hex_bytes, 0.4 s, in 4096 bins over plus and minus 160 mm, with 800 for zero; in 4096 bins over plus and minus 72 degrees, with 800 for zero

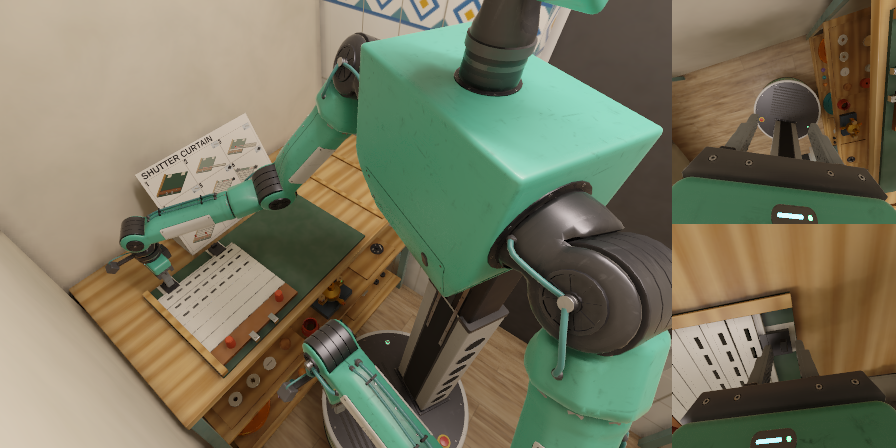R -506 936 605, 1 100 1, -77 0 64, 33. L -10 814 254, 0 100 0, -41 0 91, 74. Base. Camera 980, 0 75 66, 100 0 0

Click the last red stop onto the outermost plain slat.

80680186C800800800B38800800800800800800541800800800
